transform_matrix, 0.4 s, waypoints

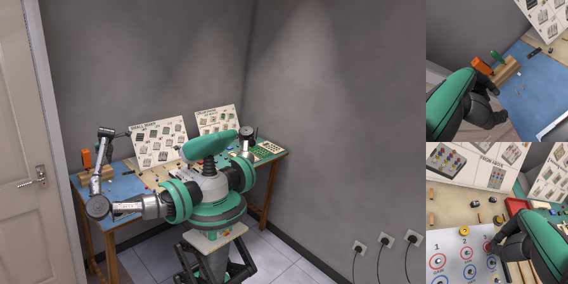R 506 -202 64, 2 2 -100, 79 -61 0, 0, tips 15 40 125, 17 51 125, 7 44 68, -10 42 60, -21 40 55. L 472 329 291, 0 0 -100, -99 17 0, 18, tips 15 -24 125, 15 -70 125, 7 -43 74, -10 -40 66, -21 -39 60. Base. Camera -785 764 1065, 66 -60 -45, -63 -77 8
right matrix: 0.611 0.792 0.017 0.506 0.791 -0.611 0.018 -0.202 0.025 0.002 -1.000 0.064; gripper: 0.000; thumb: 0.015 0.040 0.125; index: 0.017 0.051 0.125; middle: 0.007 0.044 0.068; ring: -0.010 0.042 0.060; little: -0.021 0.040 0.055
left matrix: -0.171 -0.985 -0.003 0.472 -0.985 0.171 0.000 0.329 0.000 0.003 -1.000 0.291; gripper: 0.018; thumb: 0.015 -0.024 0.125; index: 0.015 -0.070 0.125; middle: 0.007 -0.043 0.074; ring: -0.010 -0.040 0.066; little: -0.021 -0.039 0.060
base: 0.000 0.000 0.000

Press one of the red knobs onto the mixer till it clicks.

right matrix: 0.611 0.792 0.009 0.505 0.791 -0.611 0.019 -0.203 0.021 -0.004 -1.000 0.049; thumb: 0.016 0.048 0.122; index: 0.018 0.042 0.122
left matrix: -0.171 -0.985 -0.004 0.472 -0.985 0.171 0.001 0.329 0.000 0.004 -1.000 0.291; middle: 0.007 -0.044 0.074; ring: -0.010 -0.041 0.066
